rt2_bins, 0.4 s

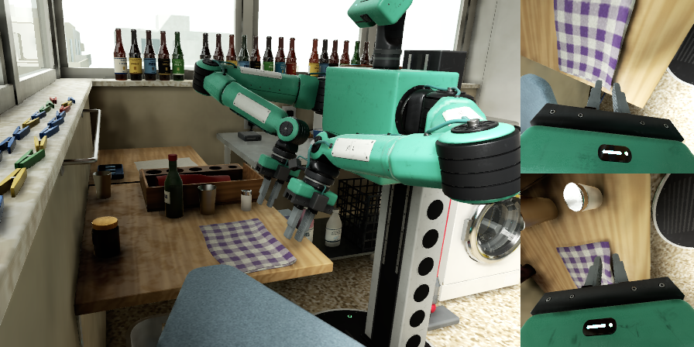R 389 -33 61, 34 -2 -94, -93 10 -35, 20. L 413 184 60, 37 -2 -93, -93 -2 -37, 20. Camera 827 925 450, -38 -88 -28, -92 39 3

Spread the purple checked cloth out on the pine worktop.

0 139 130 154 136 159 98 201 130 133 148 121 159 168 202
